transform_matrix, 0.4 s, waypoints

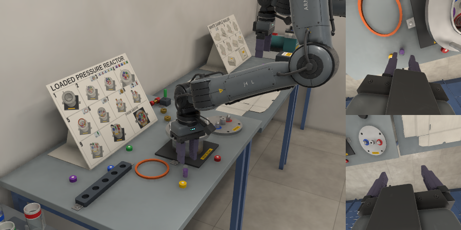R 200 -270 1100, 0 0 -100, 0 -100 0, 94. L 260 278 892, 0 0 -100, -52 -86 0, 34. Base. Camera -163 1183 1510, 42 -80 -43, -88 -47 1
right matrix: 1.000 0.000 0.000 0.200 0.000 -1.000 0.000 -0.270 0.000 0.000 -1.000 1.100; gripper: 0.094
left matrix: 0.857 -0.516 0.003 0.260 -0.516 -0.857 0.000 0.278 0.003 -0.002 -1.000 0.892; gripper: 0.034
base: 0.000 0.000 0.000

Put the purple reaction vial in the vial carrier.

left matrix: 0.854 -0.519 0.004 0.264 -0.519 -0.854 0.000 0.281 0.004 -0.003 -1.000 0.865
